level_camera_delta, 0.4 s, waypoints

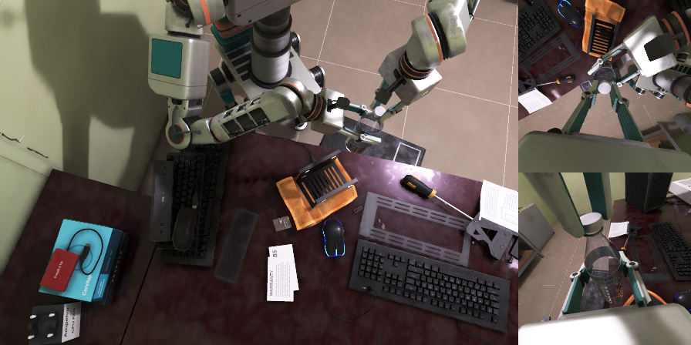R 306 845 375, 90 42 -11, -12 -1 -99, 57. L 294 737 377, -1 100 0, -52 -1 85, 27. Camera 1111, 0 96 28, 100 0 0

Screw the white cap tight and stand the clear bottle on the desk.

R499499500501501500498 L500499500499596499474
